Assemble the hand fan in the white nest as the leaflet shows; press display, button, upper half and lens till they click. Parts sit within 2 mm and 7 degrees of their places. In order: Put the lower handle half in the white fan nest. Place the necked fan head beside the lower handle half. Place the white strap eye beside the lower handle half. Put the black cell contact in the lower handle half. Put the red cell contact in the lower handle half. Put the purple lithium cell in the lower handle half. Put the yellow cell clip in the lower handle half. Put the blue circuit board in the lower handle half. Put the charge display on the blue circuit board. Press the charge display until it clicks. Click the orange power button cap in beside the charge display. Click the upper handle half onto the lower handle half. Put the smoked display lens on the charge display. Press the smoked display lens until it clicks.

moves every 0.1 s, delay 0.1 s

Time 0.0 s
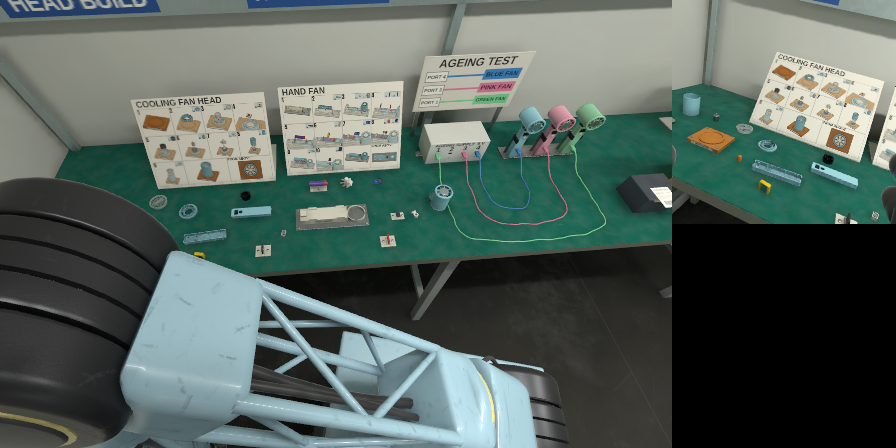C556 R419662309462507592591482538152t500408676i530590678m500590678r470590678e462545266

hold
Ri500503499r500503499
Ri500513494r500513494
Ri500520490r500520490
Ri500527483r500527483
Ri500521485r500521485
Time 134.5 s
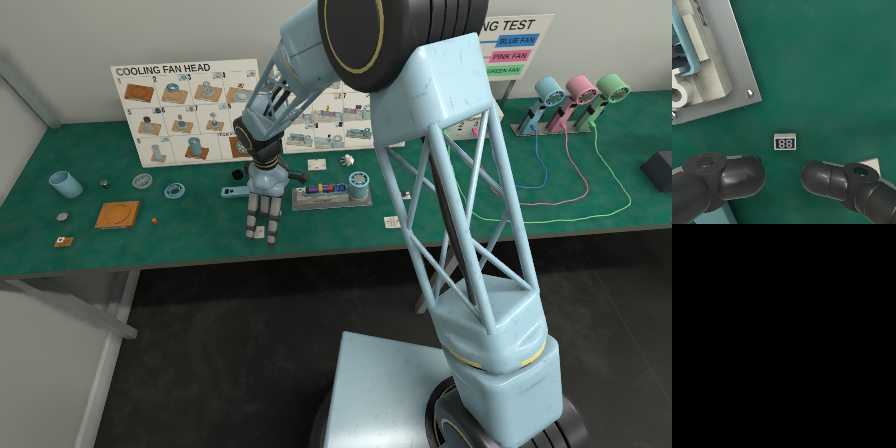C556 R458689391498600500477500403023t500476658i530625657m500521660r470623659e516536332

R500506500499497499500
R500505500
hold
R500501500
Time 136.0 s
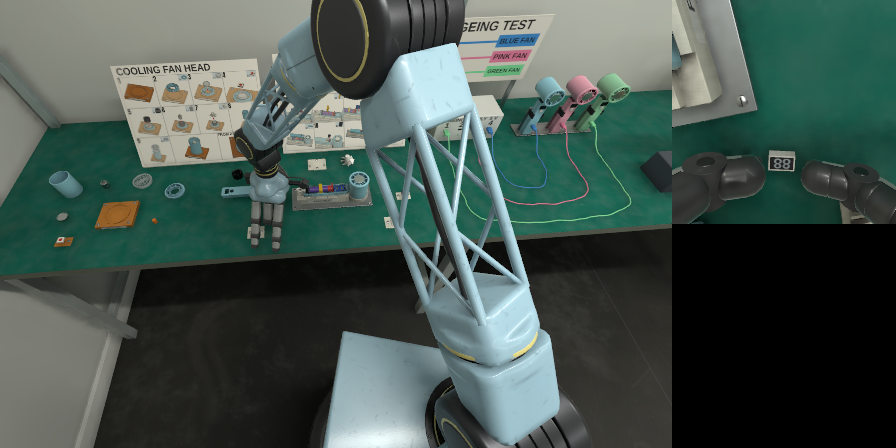C556 R458697391500600499483499401023t500476658i530625657m500521660r470623659e513542337

hold
hold
Rt500502500m500499500r500502498
Rt500505500m500495500
hold
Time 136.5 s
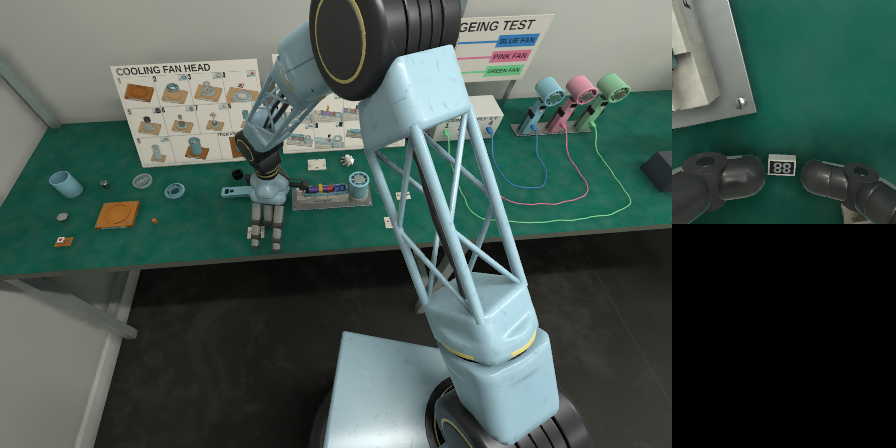C556 R458698391500600499483499401022t500476658i530625657m500521660r470623659e513542337

Rt500504500m500495500
Rt500503500m500495500
Rt500503500m500495500
Rt500499500m500499500
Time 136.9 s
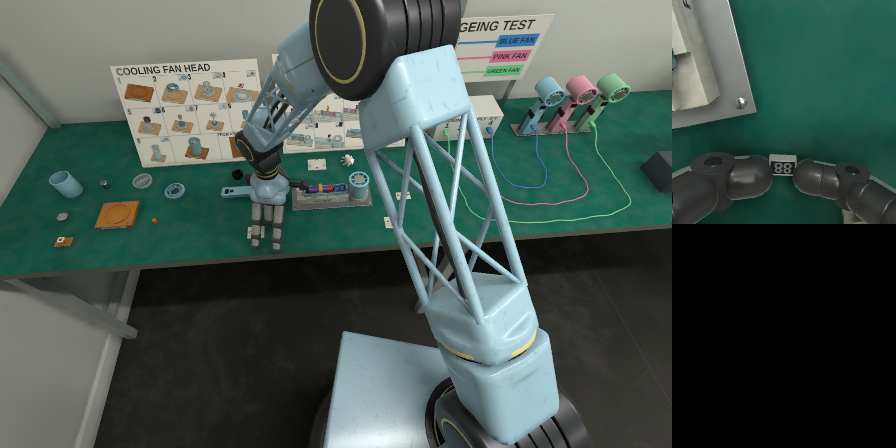C556 R458698391500600499483499401012t500481658i530625657m500516660r470622659e513542337

Rt500500499i500497503m500497498r500501499
Ri500494505r500498501
Rt500503499i500494505m500497499r500497502
Ri500495504m500497499r500498502
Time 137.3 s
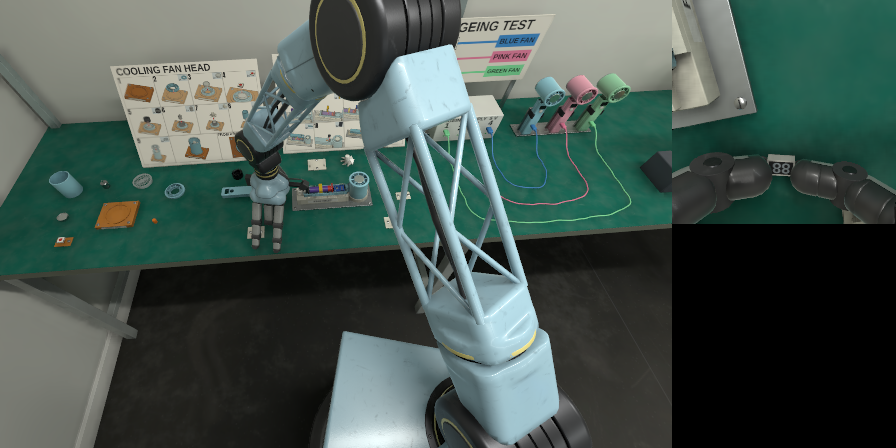C556 R458698391500600499483499401012t500480658i530620661m500515660r470618663e513542337

Ri500495504
Ri500495504r500502498
hold
R500499500
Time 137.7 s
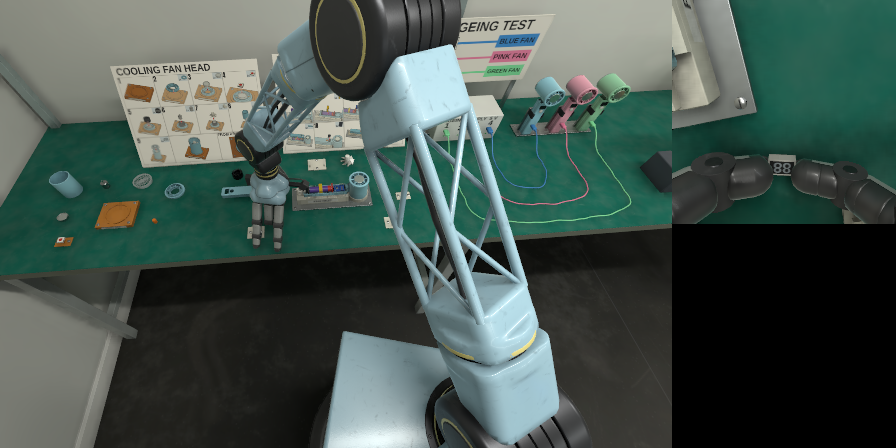C556 R458698391500600499483499401011t500480658i530615665m500515660r470614666e513542337

R500497500
R500493500500501500500
R501489499
R501487499501503501500
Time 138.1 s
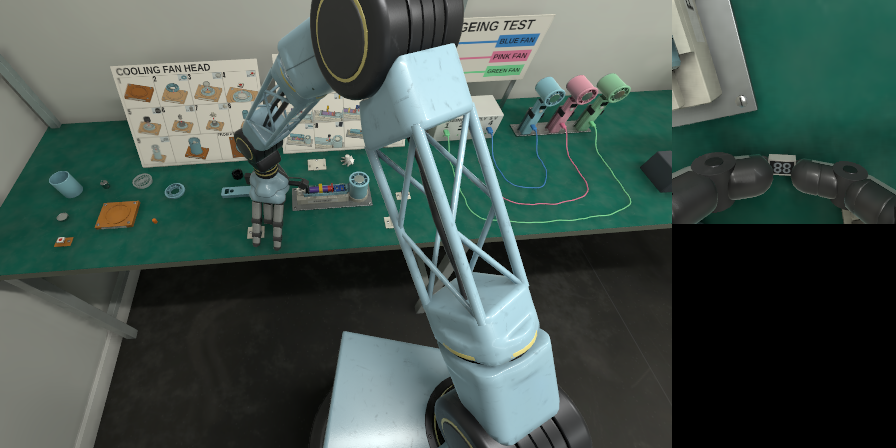C556 R458696391500600499483499402011t500480658i530614666m500515660r470611668e513541337

R501488500503507502500
R501489500504512503500
R501487499505514504500
R502486499505516505500
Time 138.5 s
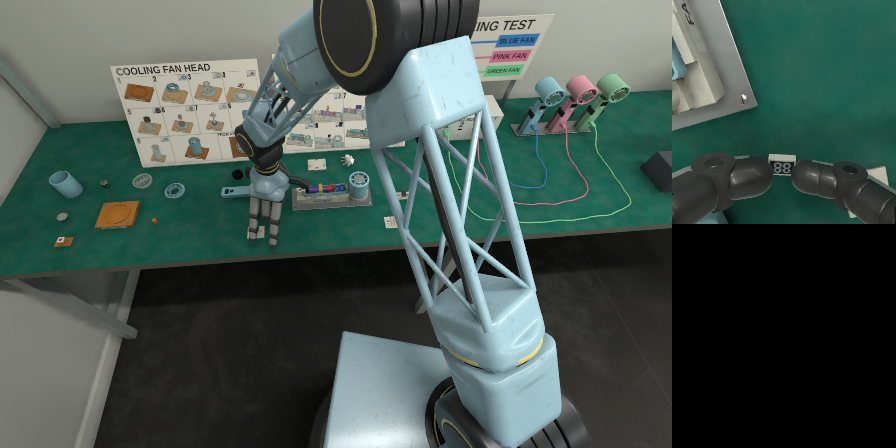C556 R458691391497600503471502404011t500480658i530614666m500515660r470611668e515537333

R502485500506517506500
R504485500505518507500e500484478
R504485500505518507500e500484478
R505485501505519507500e502485480
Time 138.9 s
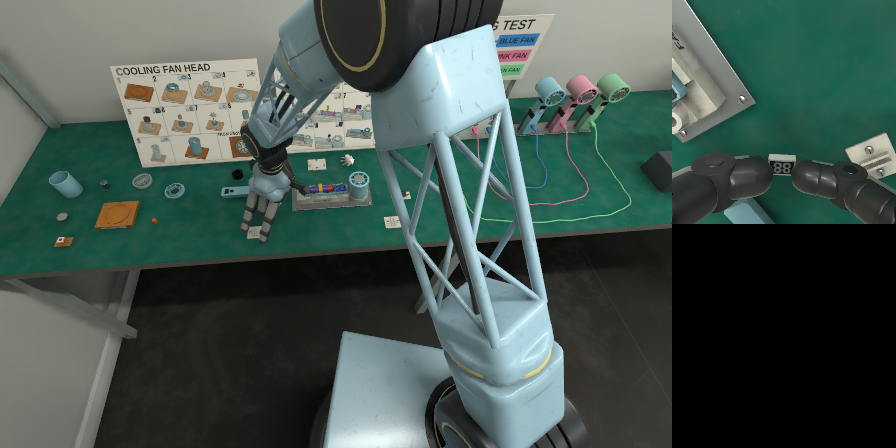C556 R459685391490599512449505414011t500480658i530614666m500515660r470611668e515531325

R507486501504519507500
R509487502503518507500
R509487502503518507500
R510488503503518507500
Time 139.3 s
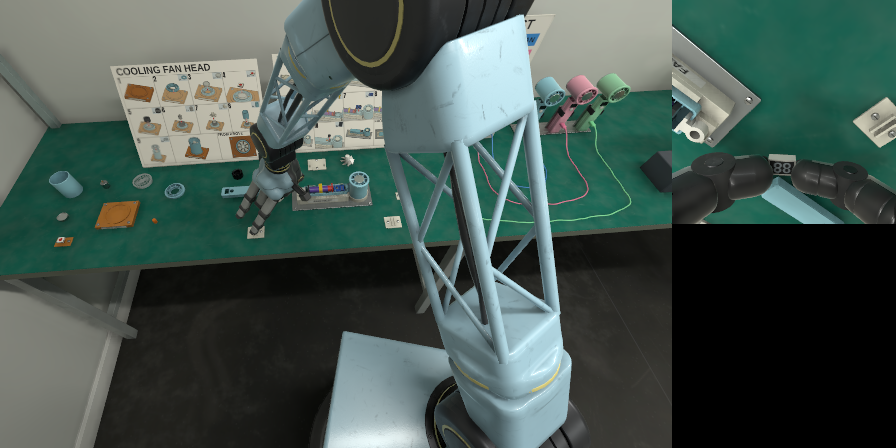C556 R462680392485597520428503431011t500480658i530614666m500515660r470611668e517525318

R511490503502519507500
R513491504502519507500
R514494505500519506500
R515494505499519506500
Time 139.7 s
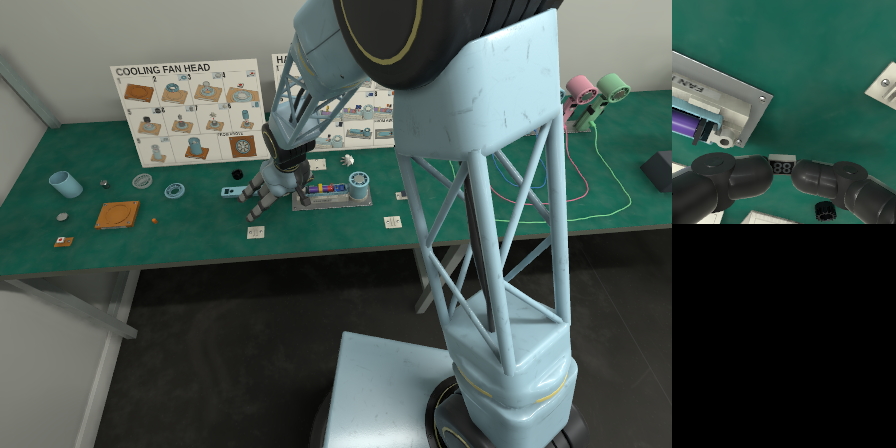C557 R466676393482594528412497453011t500480658i530614666m500515660r470611668e518521313

R515496506498519506500
R516497506498519505500
R516498506497519505500
R515499505497519505500
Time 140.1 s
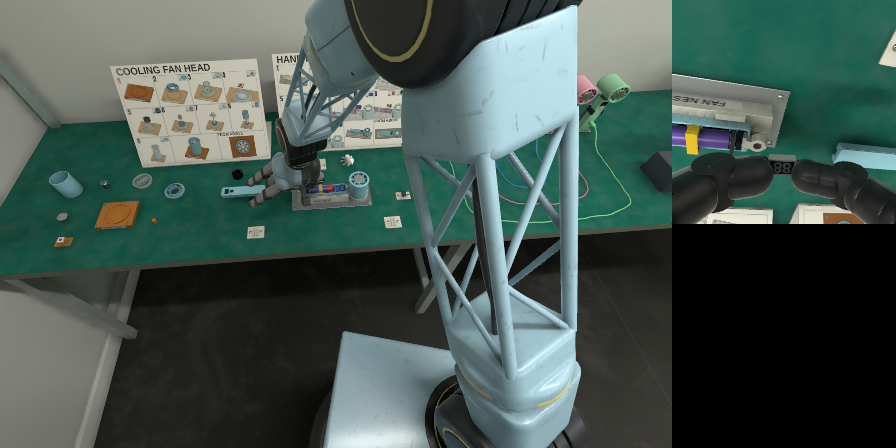C556 R473674396482594530403489478011t500480658i530614666m500515660r470611668e520520311

R516500506497519505500
R515500505497519505500
R516500506497519505500
R516499506497519505500
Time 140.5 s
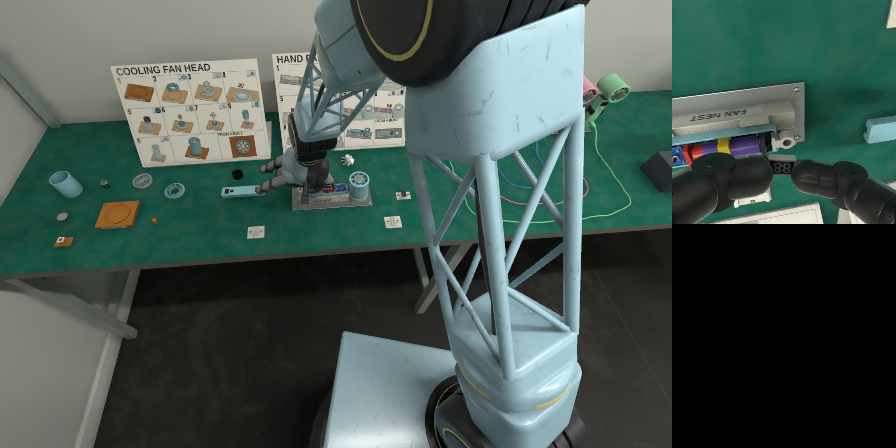C556 R479674398484594530402481506011t500480658i530614666m500515660r470611668e521519310

R516500506497519505500e497500498
R516500505497519505500
R515500505497519505500
R516499506497520505500
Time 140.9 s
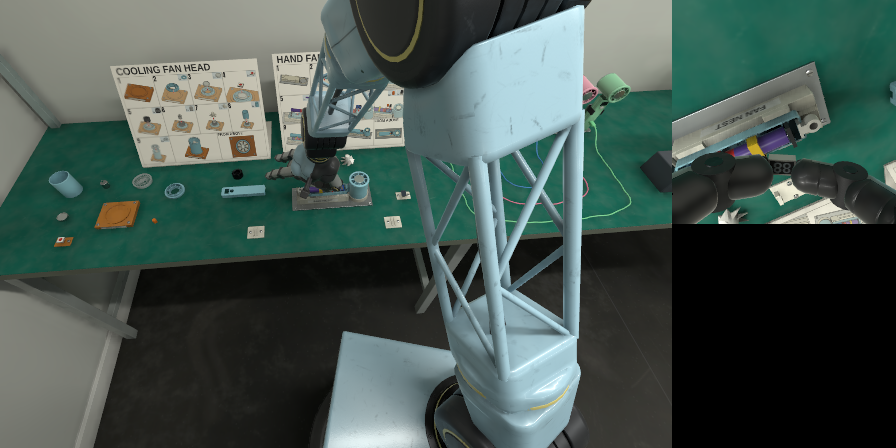C556 R485674400485594531409475532011t500480658i530614666m500515660r470611668e520519310

R516500507496520504500
R515500506495519503500
R515500506494518503500
R515500506493518502500
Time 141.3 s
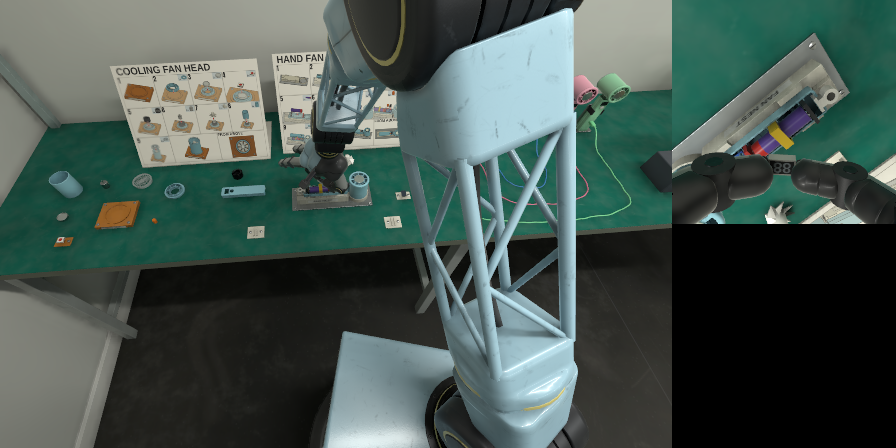C556 R492674403488595529423473557011t500480658i530614666m500515660r470611668e519520310

R515501507492519502500
R514502506492519502500
R514503506493519501500
R515504506492519500500
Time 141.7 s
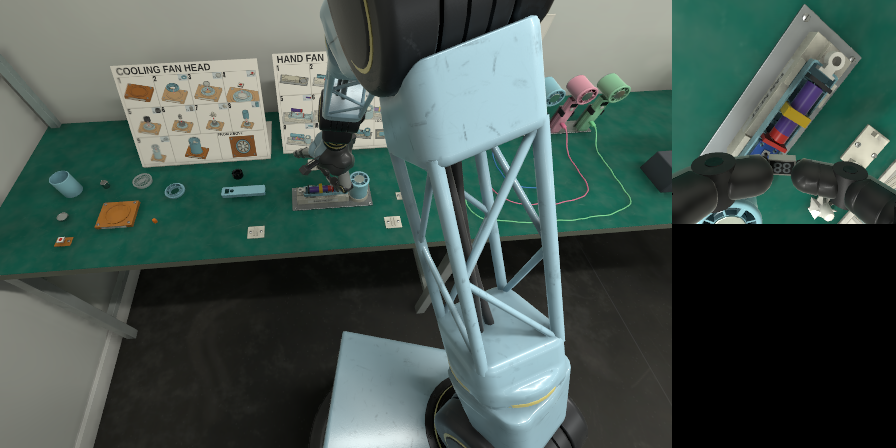C556 R498675405491597521442478578011t500480658i530614666m500515660r470611668e516522312

R513505507492519500500e484512509
R513506506492518500500e484513510
R512507505493518500500
R510509505493518499500
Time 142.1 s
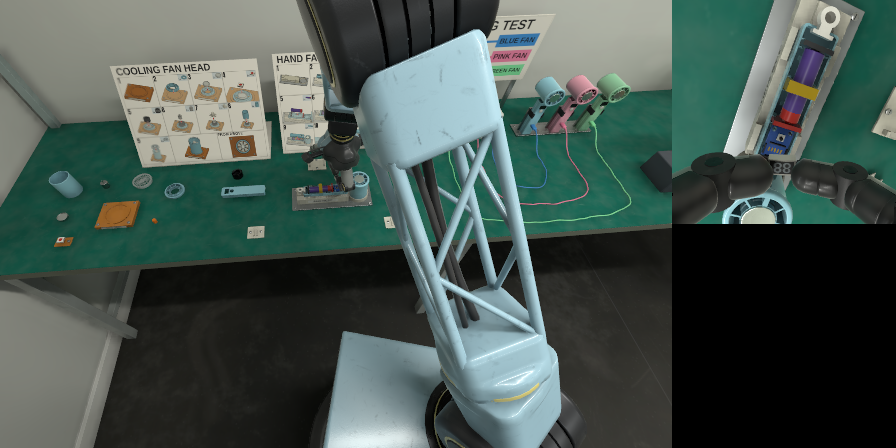C556 R504677408496599511467488594011t500480658i530614666m500515660r470611668e509528317

R507510504493517499500
R505511503494514499500
R503509502495511499500
R502508501497508499500
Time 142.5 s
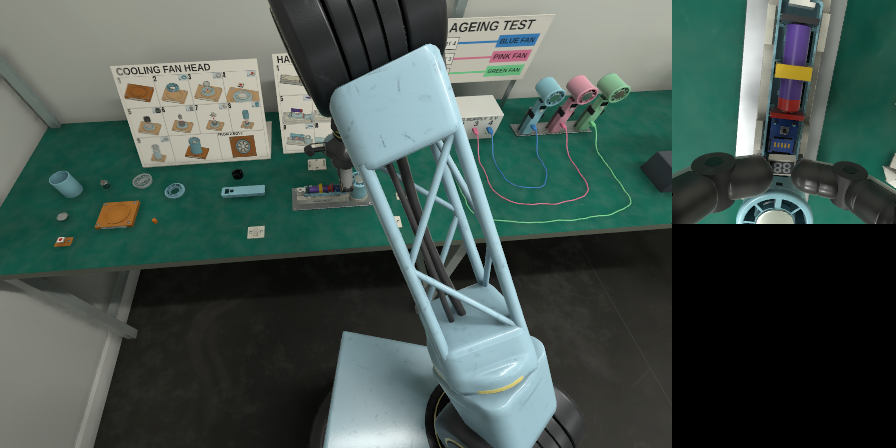C556 R506681409498600504486496599011t500480658i530614666m500515660r470611668e505532321

R500509500498505500500
R500508500
R500506500
R500503500
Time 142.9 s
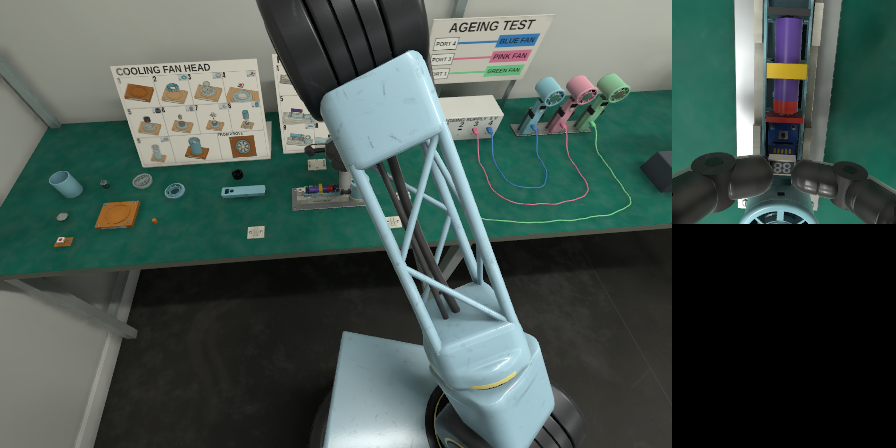C557 R506684409499600501492499600011t500480658i530614666m500515660r470611668e503536323

hold
hold
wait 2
R500501500499500501500
R499502500
